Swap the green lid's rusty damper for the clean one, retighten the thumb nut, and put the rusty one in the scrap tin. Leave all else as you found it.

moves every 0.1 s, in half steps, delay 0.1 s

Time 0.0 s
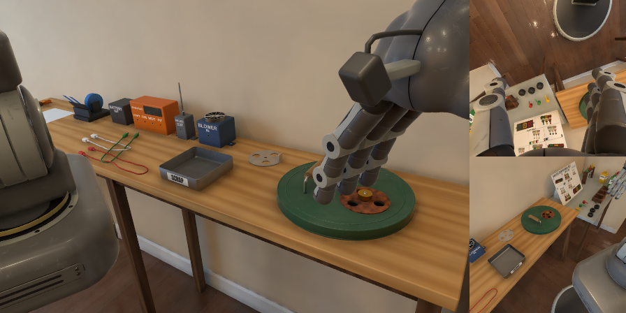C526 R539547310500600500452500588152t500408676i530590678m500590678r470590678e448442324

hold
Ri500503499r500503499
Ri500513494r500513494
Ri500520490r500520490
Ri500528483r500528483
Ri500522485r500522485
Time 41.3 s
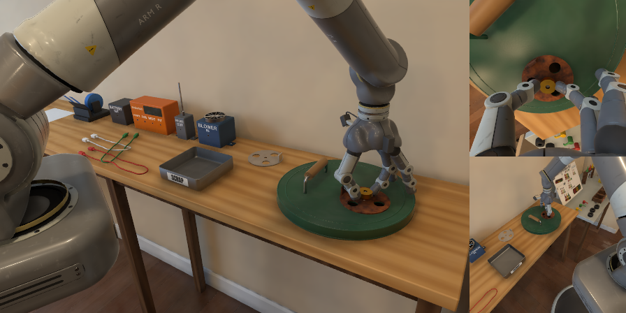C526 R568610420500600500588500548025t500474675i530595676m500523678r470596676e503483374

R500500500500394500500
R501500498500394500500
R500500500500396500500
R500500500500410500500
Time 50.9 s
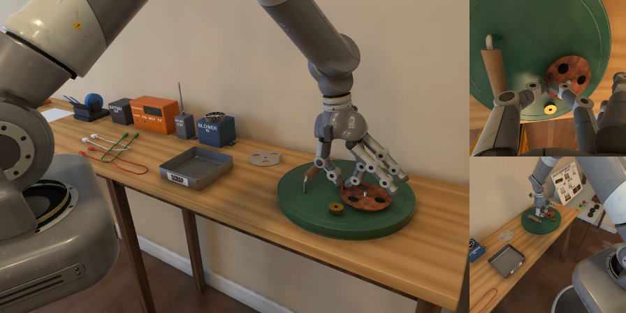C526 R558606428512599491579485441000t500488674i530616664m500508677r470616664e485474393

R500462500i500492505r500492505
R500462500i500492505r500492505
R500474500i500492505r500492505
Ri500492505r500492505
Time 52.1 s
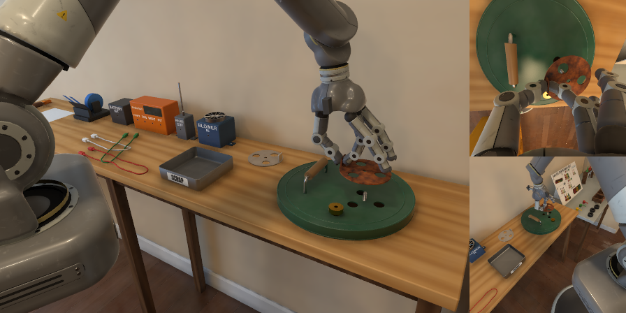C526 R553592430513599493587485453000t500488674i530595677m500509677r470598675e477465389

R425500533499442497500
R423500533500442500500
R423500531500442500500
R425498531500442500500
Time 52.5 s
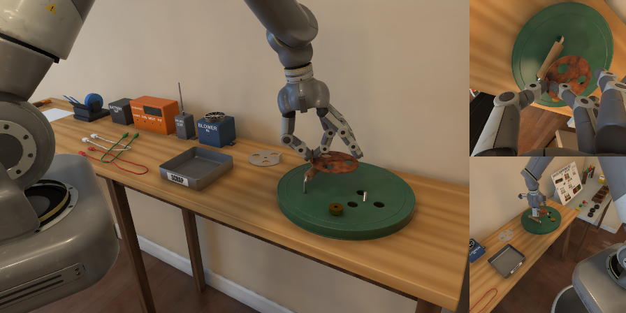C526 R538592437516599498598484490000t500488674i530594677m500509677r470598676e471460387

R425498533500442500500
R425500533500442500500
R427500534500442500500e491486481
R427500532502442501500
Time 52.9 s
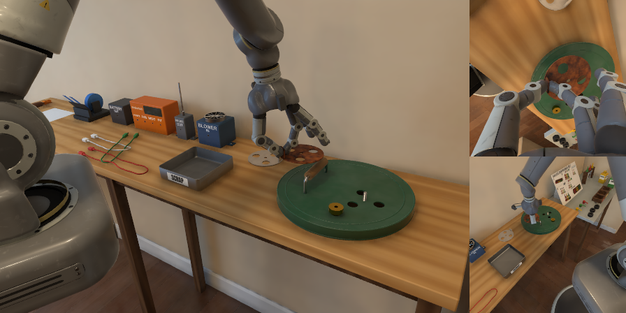C526 R519592446516598507590483539000t500488674i530594677m500509677r470598676e466455383

R427500532502442501500
R425500531502442501500
R425500533502442501500
R427498534502442501500
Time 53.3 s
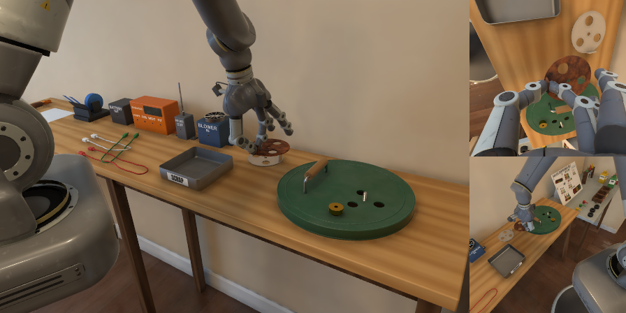C526 R503592453512598514564482575000t500488674i530594677m500509677r470598676e465454380

R427498532502442501500
R427500532502444501500
R427500534502444501500
R432504531502446501500
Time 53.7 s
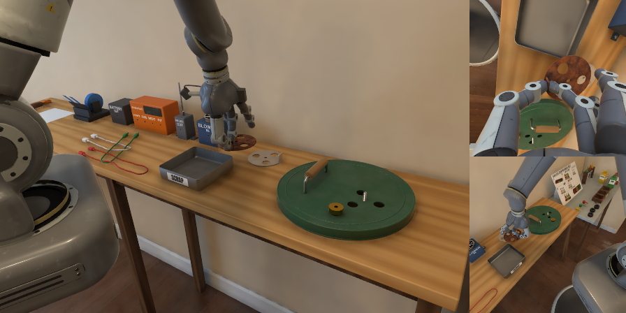C526 R486592461505598518525481595000t500488674i530594677m500509677r470598676e466454381

R437510529501450503500
R449514522501460503500
R466514517502472501500
R481508509502484501500
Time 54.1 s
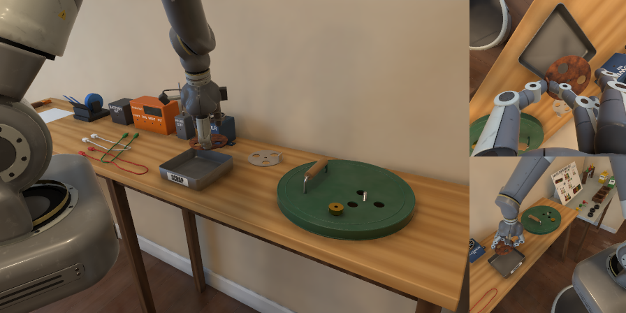C526 R474594467498598519491480598000t500488674i530594677m500509677r470598676e469457383

R493504502
hold
hold
R489514496
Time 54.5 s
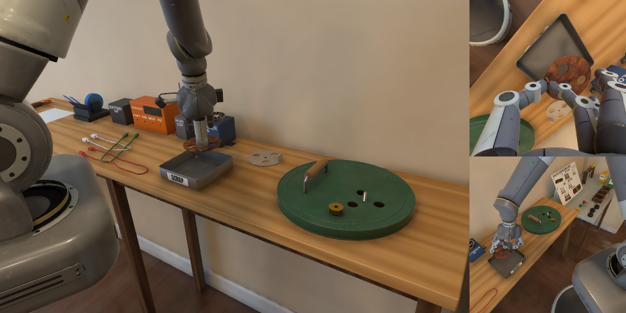C526 R472595467497598520486480597000t500488674i530594677m500509677r470598676e470458384

R475532494
R471548493
R473558492
R485560493500498500500
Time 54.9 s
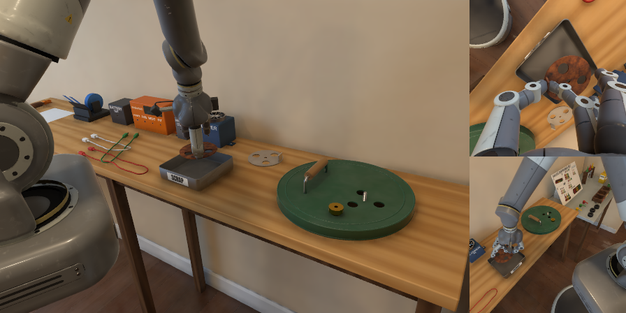C526 R467603466496598520487480597000t500488674i530594677m500509677r470598676e469461390

R494552498
R500538500500500500500
R501526498
R501516498
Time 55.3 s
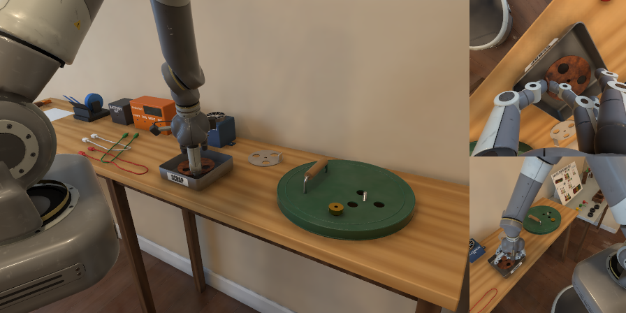C526 R466614466496598519486480597000t500488674i530594677m500509677r470598676e470465396

R500512500
R500506500
hold
hold
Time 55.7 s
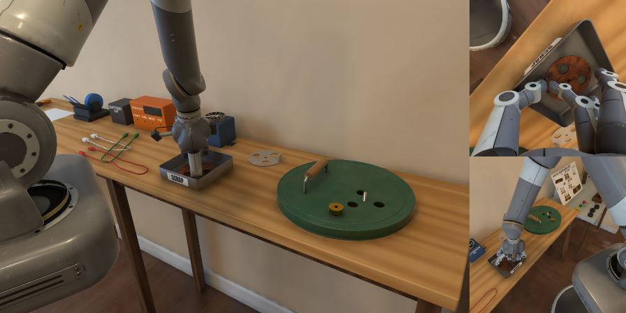C526 R466616466496598519486480597000t500488674i530594677m500508677r470598676e470466397

Rt500520490m500467481
Rt500507497m500488495
Rt500499500m500501500
Rt500498500m500502500
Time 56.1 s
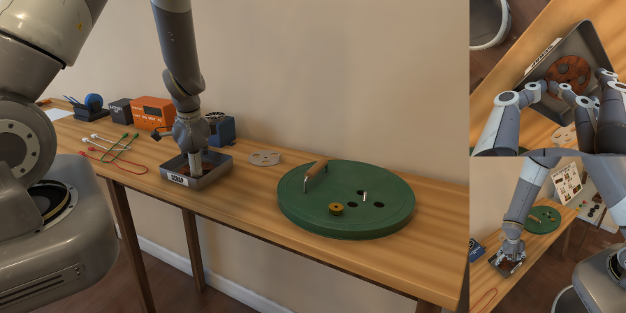C526 R466616466496598519486480597001t500487675i530594677m500510678r470598676e470466397

R500500500t500497500m500503500
Rt500496499m500503499
Rt500493500i500515492m500507500r500513492
Rt500495501i500520488r500516490
Ri500521487r500516490
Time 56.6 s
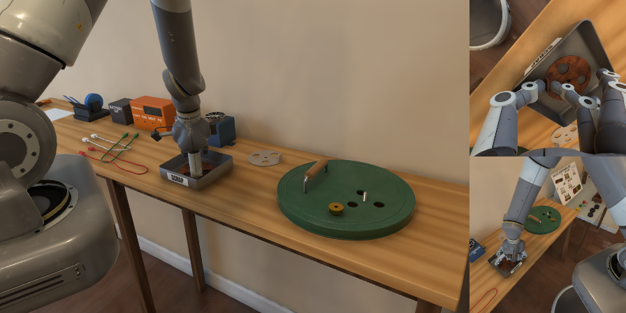C526 R466616466496598520486480597013t500481675i530605671m500517677r470607670e470466397

Ri500516489r500515489
R500496500i500511492r500512491
R500480500i500507494r500509493
R500458500i500504496
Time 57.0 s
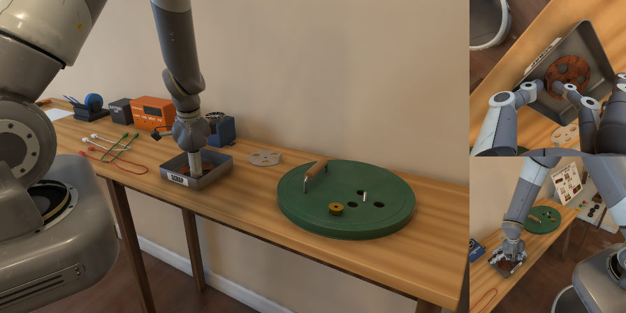C526 R466614466496598520486480597016t500480676i530622659m500518678r470623658e470465396

R501434498
R502418501
R517414507498492499500i500501499
R537424516498484499500
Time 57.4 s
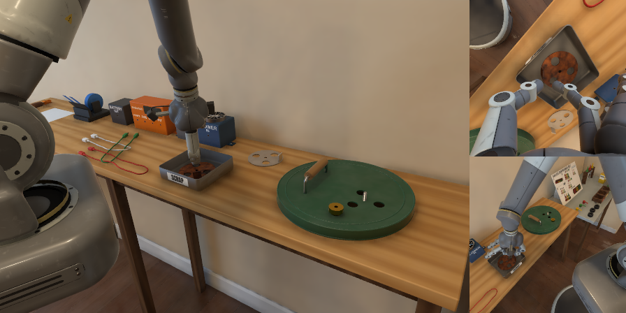C526 R467598466497598520484480597016t500480676i530624657m500518678r470624657e468458386

R564454528497476501500
R583484536497468501500
R592500541497466501500
R590502540498466499500
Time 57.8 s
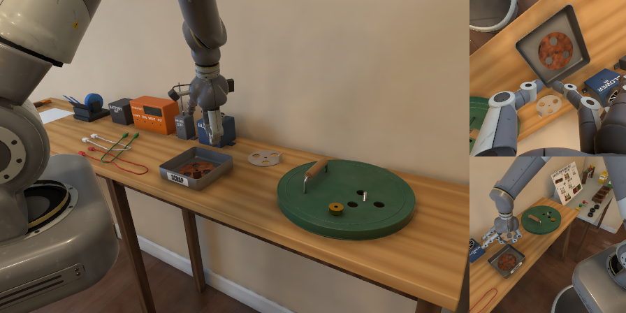C526 R484591474492598517463482591016t500480676i530624657m500519678r470624657e479464384

R588500540499464497500
R588500540499464497500
R588502540499466497500
R588502540499466497500
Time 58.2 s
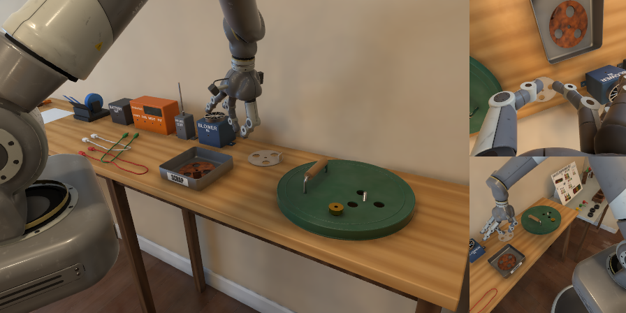C526 R503592482489599513439483578016t500480676i530624657m500519678r470624657e490477388

R588500540501466498500
R587502537501466498500
R580514533499470497500
R568524531499474496500
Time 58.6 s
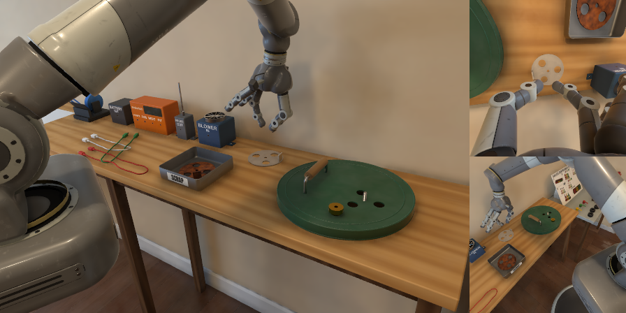C526 R522593490487599509421484560016t500480676i530624657m500519678r470624657e496493397

R547528523501480496500
R529526513501488498500
R515516505
hold
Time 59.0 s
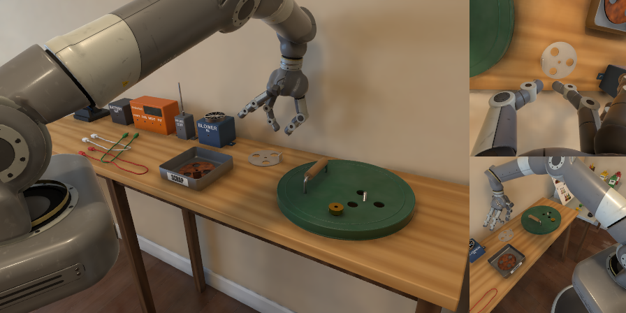C526 R530598493487599507415485551016t500479676i530624657m500519678r470624657e497503403

hold
hold
R497520491
R491542482e516504482
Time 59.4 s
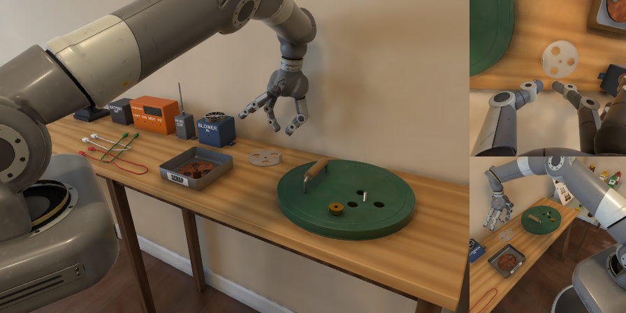C526 R529600493487599507415485551016t500479676i530624657m500519678r470624657e498503402

R486556477
R487558475
R491550482
R496538492
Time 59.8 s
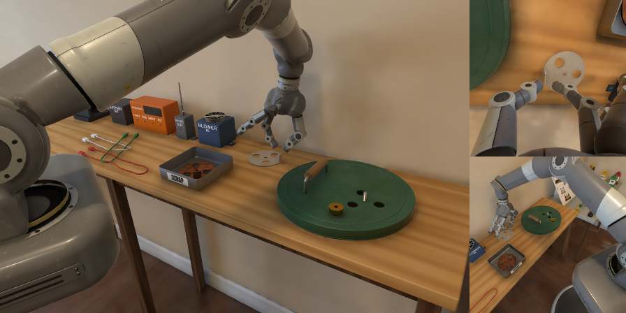C526 R527612488487599507415485551016t500479676i530624657m500519678r470624657e501505399

R499528497
R499522497
R500512500
hold
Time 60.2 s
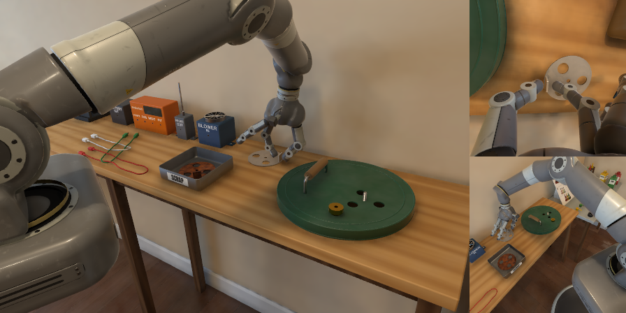C526 R527617488487599507415485551016t500479676i530624657m500519678r470624657e501507399

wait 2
Rt500505500m500496500
hold
Rt500505500m500496500
Rt500505500m500496500
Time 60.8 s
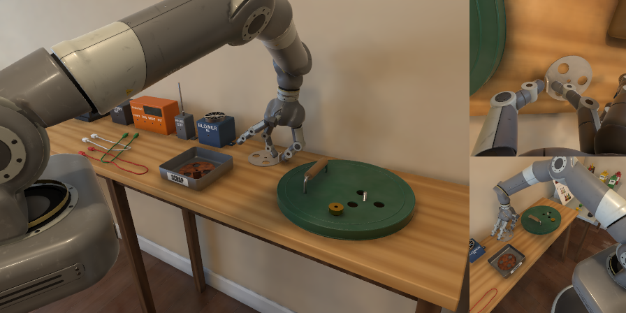C526 R527617488487599507415485551009t500483676i530624657m500515678r470624657e501507399

Rt500505500m500496500
Rt500505500m500496500
Rt500505500m500496500
Rt500505498i500499501m500493497
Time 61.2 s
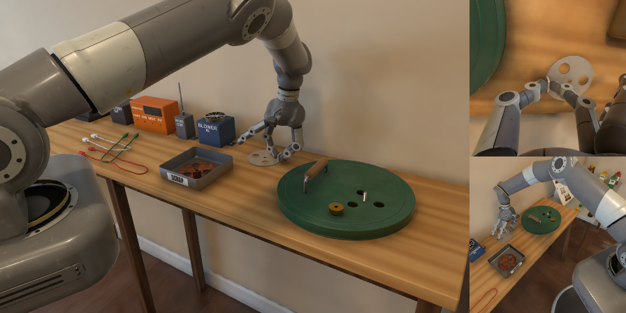C526 R527617488487599507415485551001t500488676i530624657m500512678r470624657e501507399

Rt500515492i500496504m500476487r500497503
Rt500525485i500493506m500461475r500493506
R500490500t500528483i500492506m500458472r500491508
R500476500i500492506r500492506
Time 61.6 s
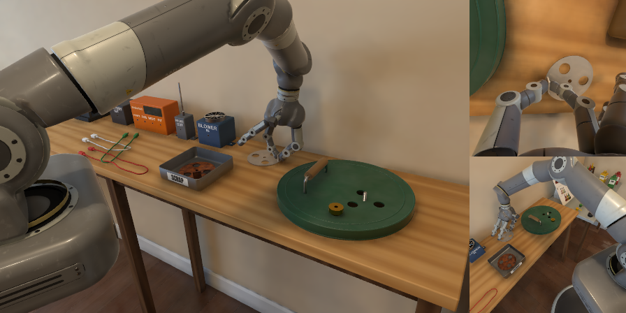C526 R527616488487599507415485551000t500490675i530618662m500510677r470619662e501507399

R501462498i500492506r500492506
R501458498t500526485i500492505r500494505
R500458500500502500500i500492505
R500462500i500492505r500499500
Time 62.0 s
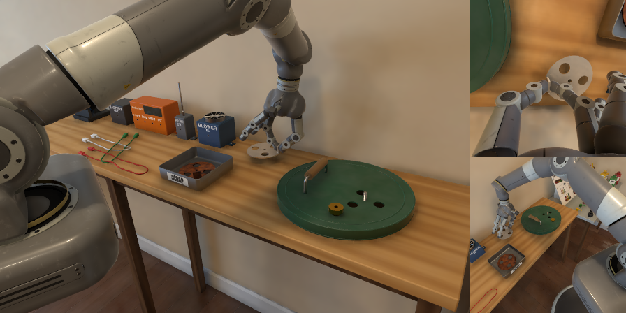C526 R527607488488599508416486552000t500490675i530609669m500510677r470608670e500501398

R500474500i500492505r500498501
R500488500i500492505r500495503
Ri500491504r500494503
hold
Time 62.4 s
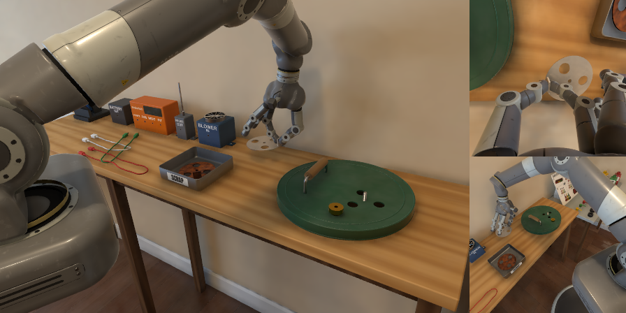C526 R527604488488599508416486552000t500490675i530601674m500510677r470605672e500500398

Ri500495502r500496502
R500486500r500495502
R500462500
R502444492502508501500
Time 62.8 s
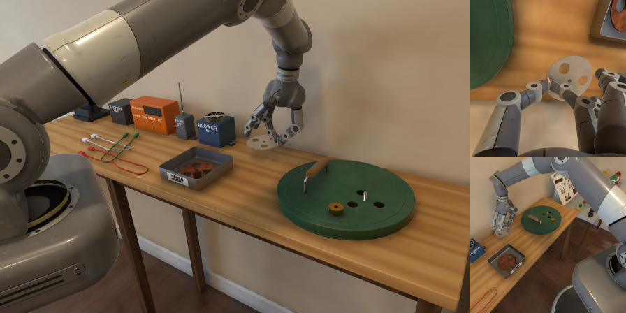C526 R527601488488599507416486552000t500490675i530594676m500510677r470598675e499498397

R505442478502526501500r500497501
R509456465499542502500
R513480458499550502500
R514496454499556502500e500462458
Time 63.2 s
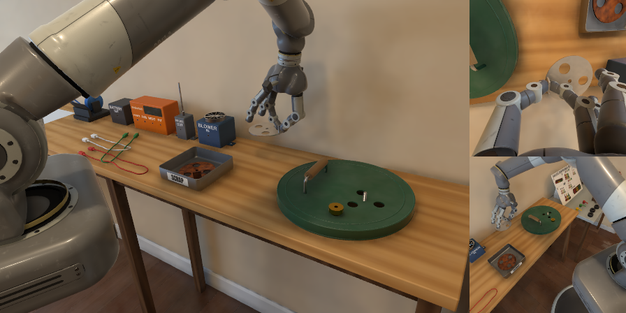C526 R528592481490599511434485574000t500490675i530594676m500510677r470595676e498487389

R512500454499556502500e498462460
R512498454500556500500e492462464
R512498455500558500500e487462469
R512500455499558502500e483462474
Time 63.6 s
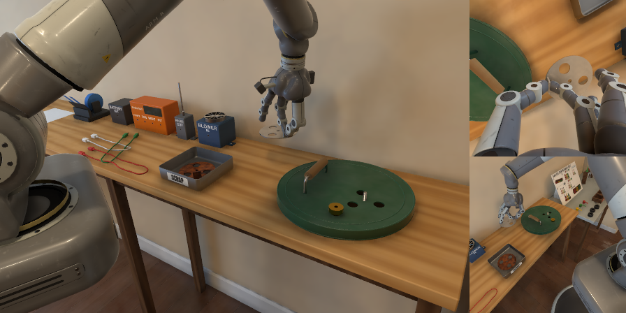C526 R531592471496599515472485595000t500490675i530594676m500510677r470595676e496479382

R512500455501556503500
R514500454500556500500
R512498454500556500500
R509498457500556500500
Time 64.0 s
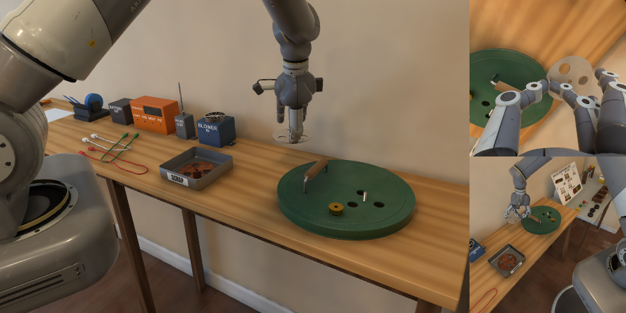C526 R534592461502599516515484598000t500490675i530594676m500510677r470595676e491471378

R512500455500556500500
R514500456500556500500
R514498456500558500500
R512498455500558500500
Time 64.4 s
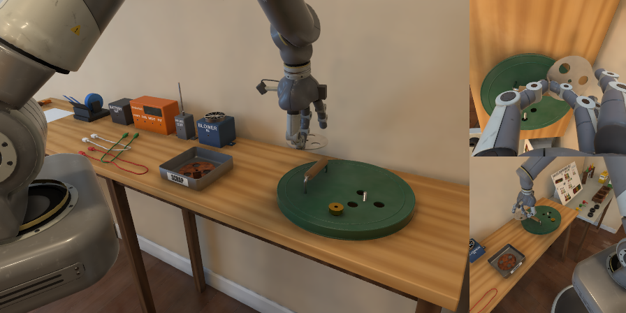C526 R537592451508599514556484581000t500490675i530594676m500510677r470595676e486465377

R512498455500556500500
R512500455500556500500
R511500457500556500500
R514498456499558497500
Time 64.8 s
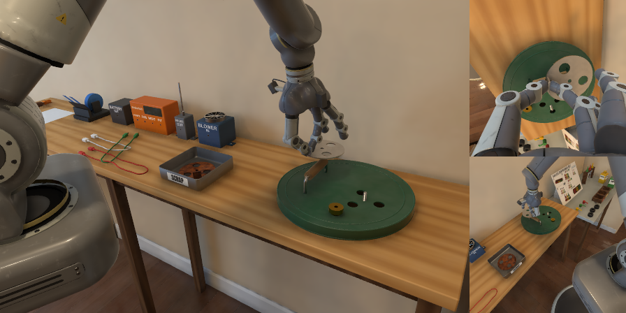C526 R539592443513599510583484554000t500490675i530594676m500510677r470595676e481462377

R512500455499558497500
R513498458500556500500
R514500456500556500500
R514500456500556500500
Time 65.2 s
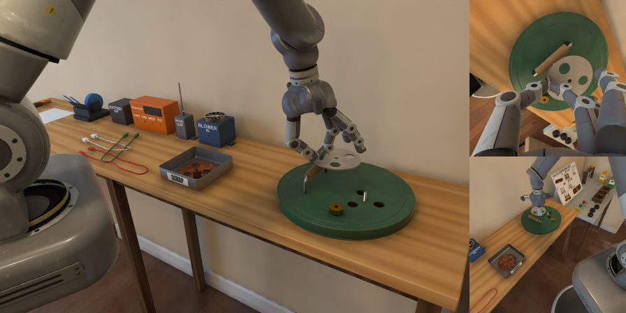C526 R543592431516599502598483507000t500490675i530594676m500510677r470595676e476459379

R513500458499556497500
R513498458499558497500
R513498458500558500500e496500505
R513502458500554500500e501504504
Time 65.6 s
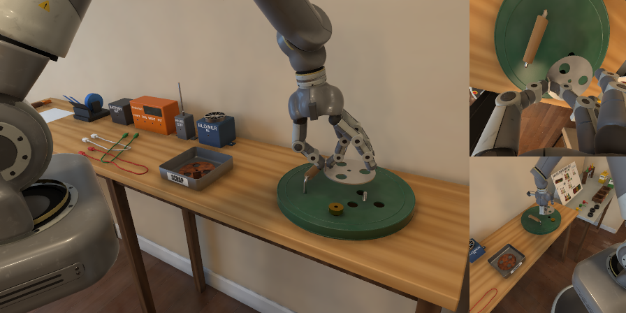C526 R545591422516599495592483464000t500490675i530594676m500510677r470595676e474459381

R512510460498548499500e501508509
R508520473498534499500
R504530489498516499500
R501530498
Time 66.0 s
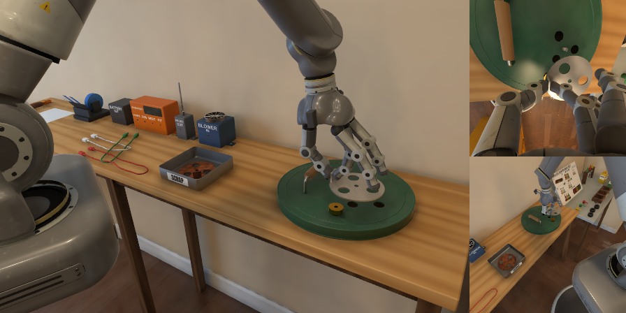C526 R547596416514599490579483441000t500490675i530594676m500510677r470595676e476461384

hold
R500502500501500498500
hold
hold
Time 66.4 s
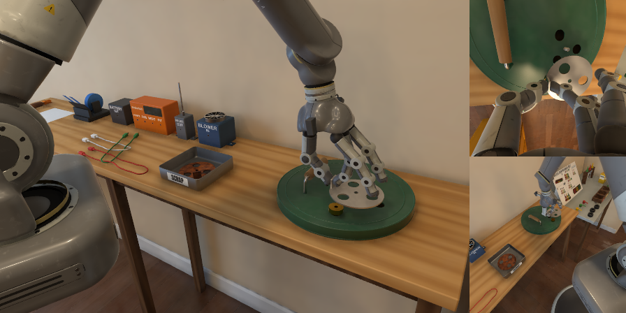C526 R547598416515598490579482441000t500490675i530594676m500510677r470595676e476462384

R514502517
R527506535
R535510549
R537512551
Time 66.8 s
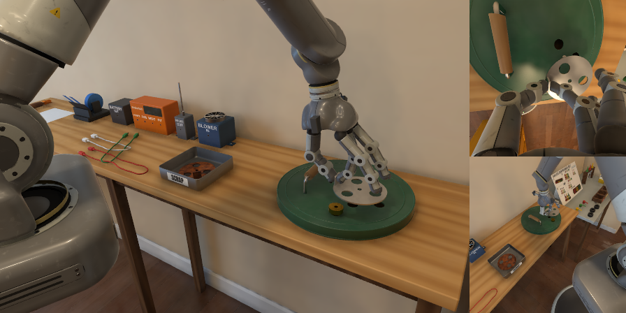C526 R552599422515598490579482441000t500490675i530594676m500510677r470595676e479467388

R530514539
R518516522
R507516511
R501514503
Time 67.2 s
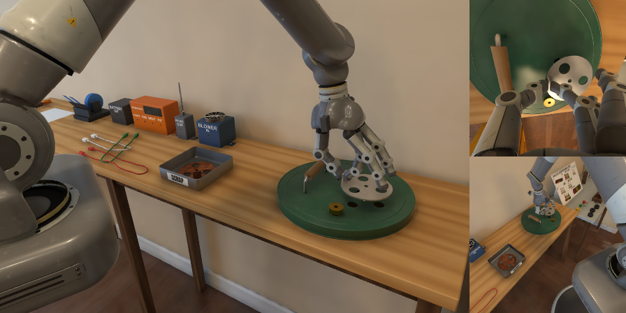C526 R557603428515598490579482441000t500490675i530594676m500510677r470595676e483472392

R500508500
hold
hold
R498502499
R498504499
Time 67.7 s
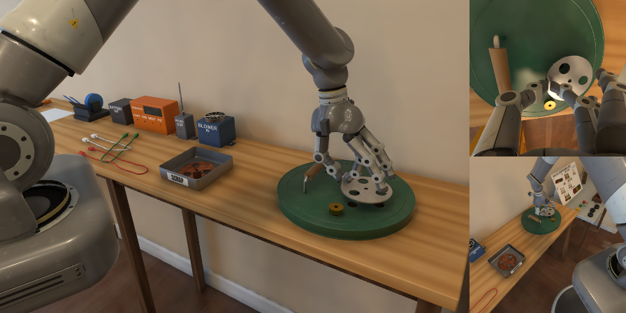C526 R557604428515598490579482441000t500490675i530594676m500510677r470595676e483473393

R498506499
R498506499
R500508500
R501508498m500458472
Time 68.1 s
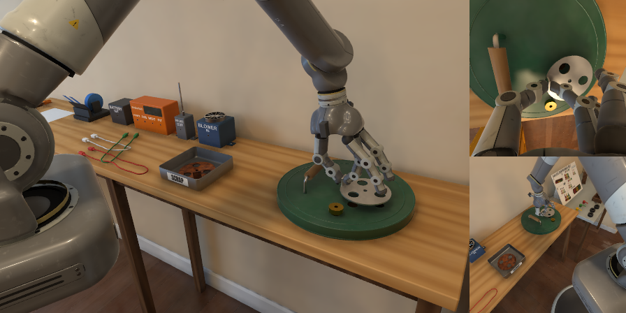C526 R557605428515598490579482441000t500490675i530594676m500510677r470595676e484474393

R503508499
R503508499501500503500
R500508500503500505500
R501510498503500503500
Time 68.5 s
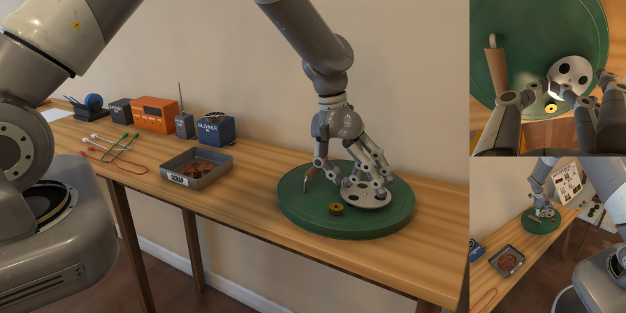C526 R557607428514599491579484441000t500490675i530594676m500510677r470595676e486475393

R501512498503500503500
R500510500
R500510500
R500508500
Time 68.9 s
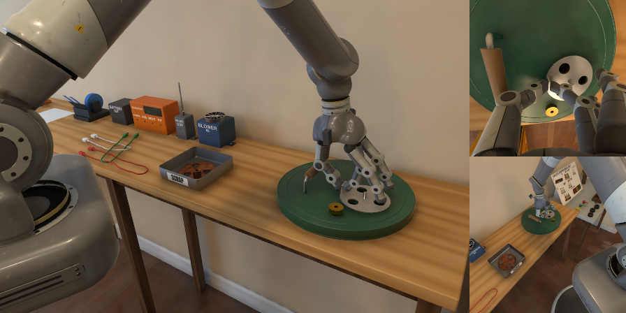C526 R557610428512599493580486441000t500490675i530594676m500510677r470595676e487476392

R498504499
hold
hold
R500500500
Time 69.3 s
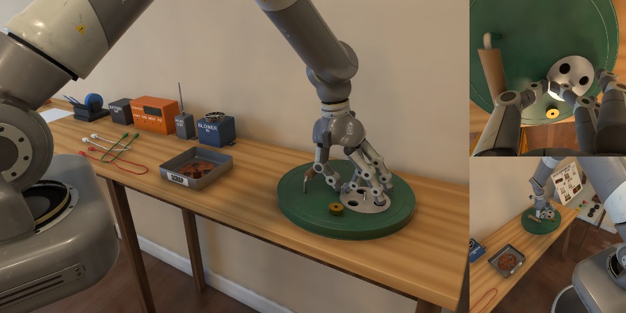C526 R557611428512599493580486441000t500490675i530594676m500510677r470595676e487477392

hold
hold
hold
R499500502501500503500
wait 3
Rt500513493m500476488
Rt500499500m500499500
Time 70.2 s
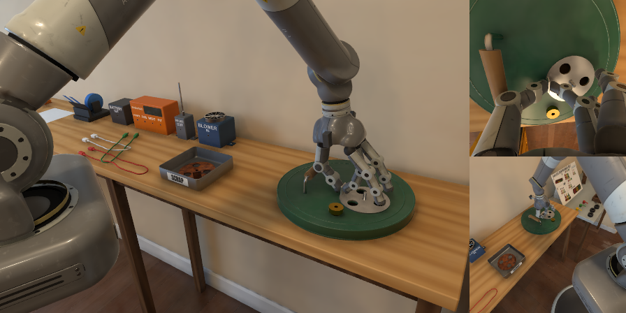C526 R557611428511599493580487441000t500489675i530594676m500511677r470595676e488477392

Rt500499500m500501500
Rt500498500m500503500
Rt500497500m500503500
Rt500493500i500509496m500505500r500508496
Rt500492500i500519490m500506500r500519490
Ri500520489m500503500r500520488
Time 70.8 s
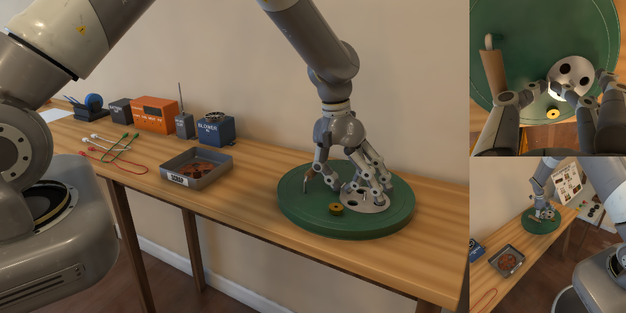C526 R557611428511599493580487441008t500484675i530599674m500516677r470599674e488477392

Rt500497501i500516489r500518488
Ri500512491m500500501r500513490
R501490498i500509492r500509493
R501474498r500505496
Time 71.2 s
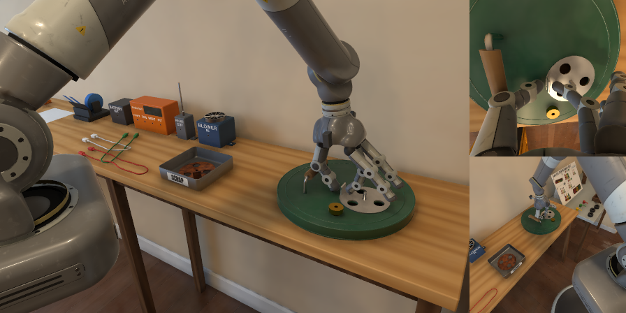C526 R557611428511599493580487441015t500480676i530620661m500518678r470621660e488476392

R495460488i500502498
R487456469503500505500i500503497r500501499
R477466447505502510500i500503497
R472484428509502513500i500503497
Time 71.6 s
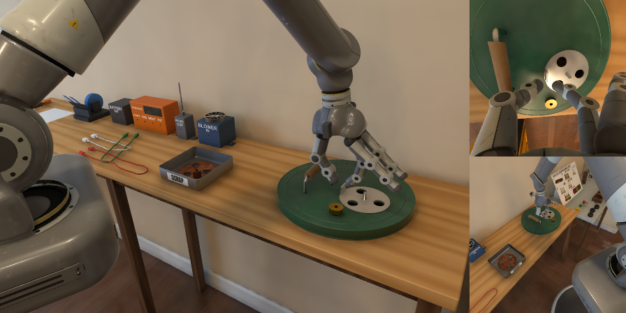C526 R555602424509599495580490441015t500480676i530620661m500518678r470624657e485469385

R471496430509500513500t500499500i500503497
R477500447505500510500i500506494
R487500469502500507500
hold
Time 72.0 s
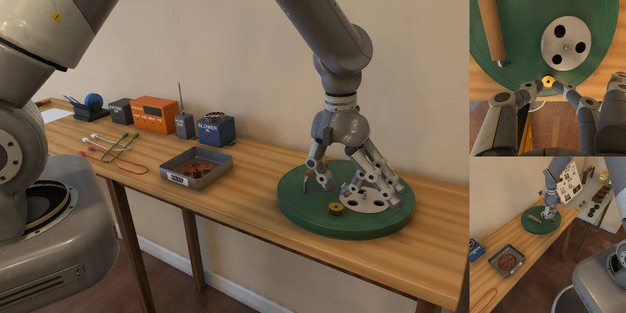C526 R549601411501600500580499440016t500479676i530618663m500518678r470624657e485464376

hold
R500500500
hold
R501504498t500493500m500508500
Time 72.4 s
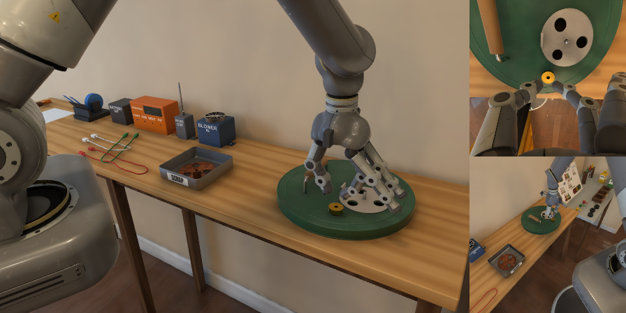C526 R549601410500600500580500440016t500479676i530619662m500518678r470625657e485464375

R501514498t500487500m500513500
R501520498
R500520500
R500518500
